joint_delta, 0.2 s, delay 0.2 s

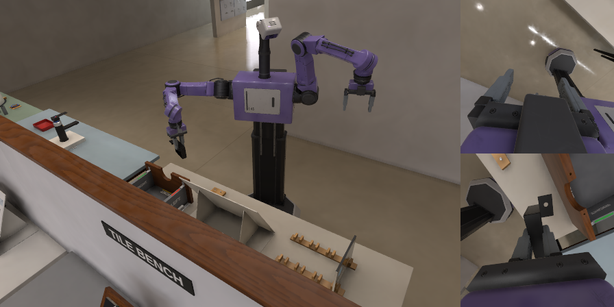R joints 116 89 68 118 54 113 -56, 410 -399 246, 0 0 -100, 74 -67 0, 25. L joints 170 -13 -52 101 48 -101 -22, 345 466 498, 0 0 -100, 0 -100 0, 94. Torso joints 798. Base. Camera 1714 300 1157, -79 -25 -56, -26 96 -6

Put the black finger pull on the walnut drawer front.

R518470508422504532839490 B500500500
